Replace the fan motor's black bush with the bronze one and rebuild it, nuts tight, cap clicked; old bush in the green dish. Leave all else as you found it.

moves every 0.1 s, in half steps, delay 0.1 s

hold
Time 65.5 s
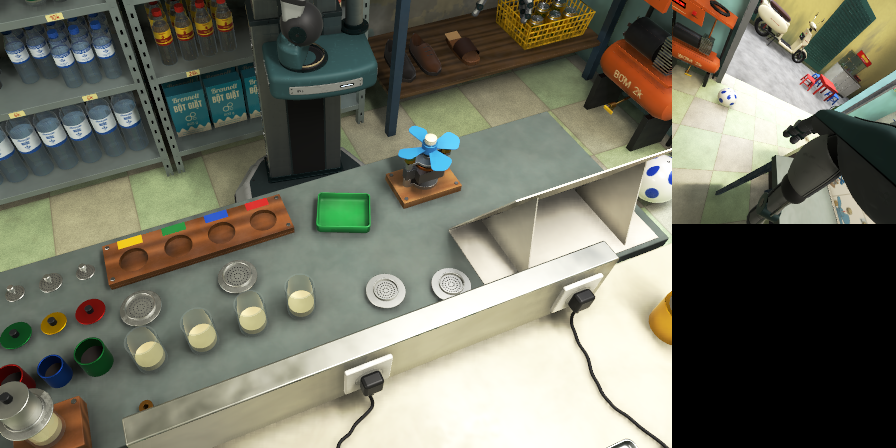C552 R603692565500600500599500483096t515488623i524605624m506606625e488624581

hold
Ri501500500
Ri502500500m501500500
Rm502500500
Rm502500500
hold
Ri501500500
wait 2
B500500498
B500500494
B500500487
B500500480
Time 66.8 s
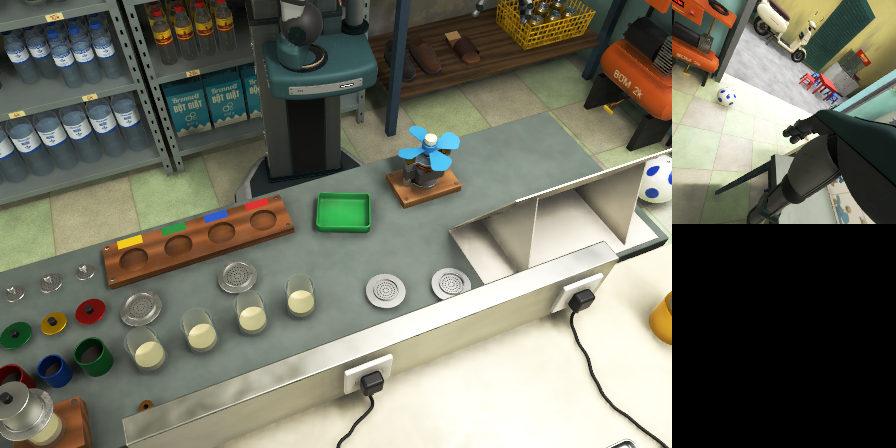C552 R602692564500600500598500482096t515488623i524605624m506606625e487624581

R499500498 B500500473
B500500467
B500500461
B500500456
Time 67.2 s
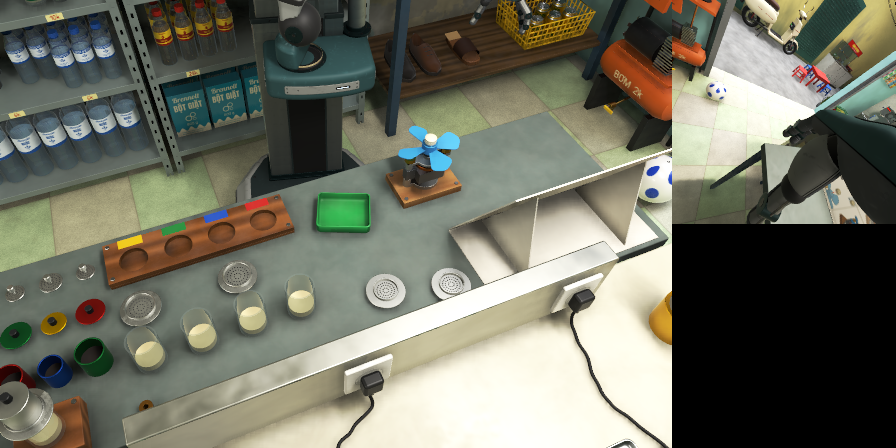C552 R599692553500600500596500474096t515488623i524605624m506606625e486624580

B500500450
B500500444
R499500498 B500500440
B500500435
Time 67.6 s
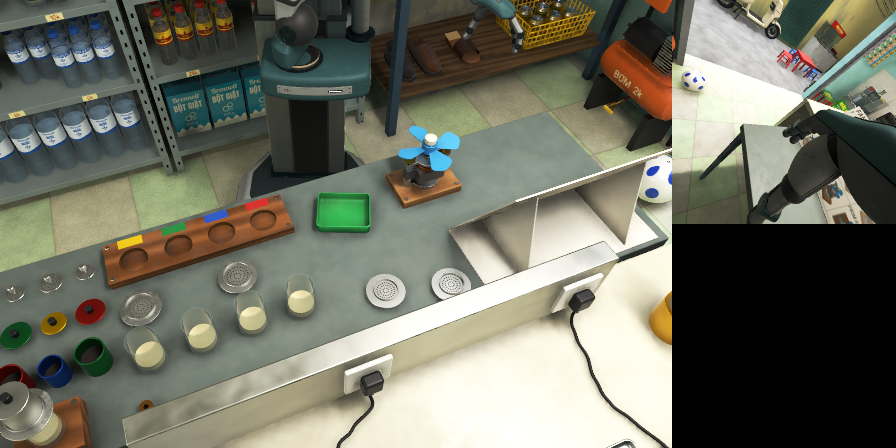C552 R590692534500600500591500459096t515488623i524605624m506606625e484624579

B500500431
B500500427
B500500424
B500500421
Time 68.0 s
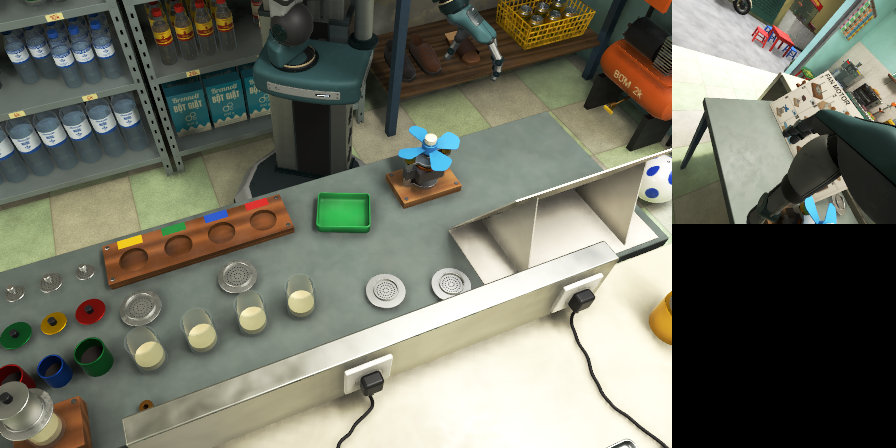C552 R575692511500600500581500441096t515488623i524605624m506606625e480624577

B500500418
B500500417
R497498499 B500500415
B500500414
